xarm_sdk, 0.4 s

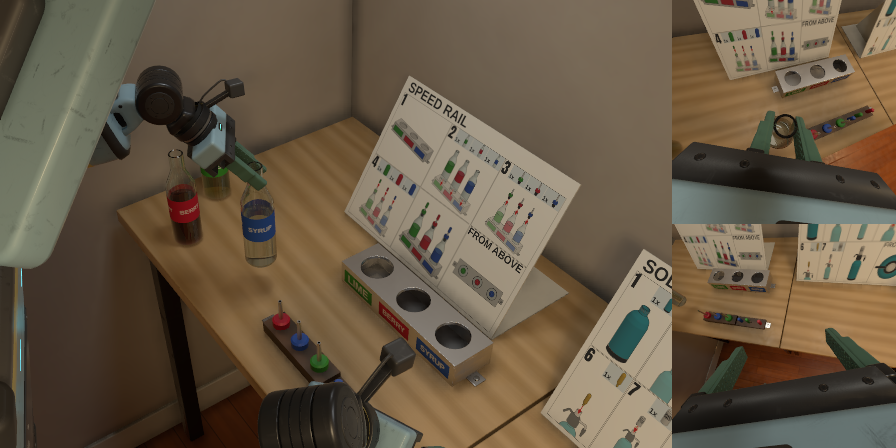R 443 -50 1071, 50 42 -76, 65 -76 0, 110. L 418 520 1008, 64 -12 -76, -19 -98 0, 27. Base. Camera 247 -536 1794, 21 74 -64, 96 -28 0
right.set_servo_cartesian([442.8, -49.9, 1070.7, 179.8, -40.4, 40.4])
right.set_gripper_position(850)
left.set_servo_cartesian([417.5, 520.3, 1007.8, -179.7, -40.6, -11.4])
left.set_gripper_position(205)
base.move(0.0, 0.0, 0.0)

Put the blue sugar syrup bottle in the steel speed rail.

right.set_servo_cartesian([442.8, -49.9, 1071.4, 179.8, -40.5, 40.4])
left.set_servo_cartesian([498.3, 477.6, 1011.8, -179.9, -40.8, -20.2])
left.set_gripper_position(0)
base.move(-0.1, 0.0, 0.0)
